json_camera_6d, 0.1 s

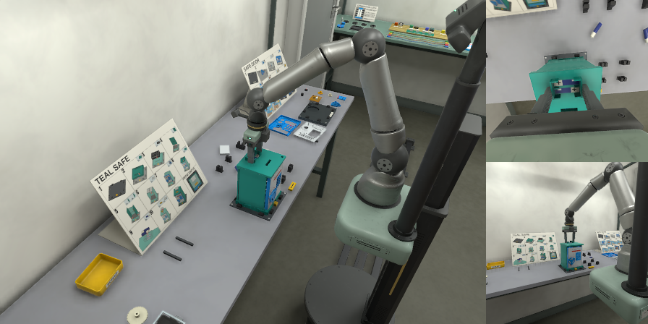R 43 -25 1316, -3 79 61, 46 -53 71, 57. Camera 989, 3 -79 -61
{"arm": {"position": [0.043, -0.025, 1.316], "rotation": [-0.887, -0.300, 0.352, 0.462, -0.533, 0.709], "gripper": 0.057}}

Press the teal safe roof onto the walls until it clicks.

{"arm": {"position": [0.043, -0.023, 1.317], "rotation": [-0.887, -0.301, 0.351, 0.462, -0.533, 0.709], "gripper": 0.047}}
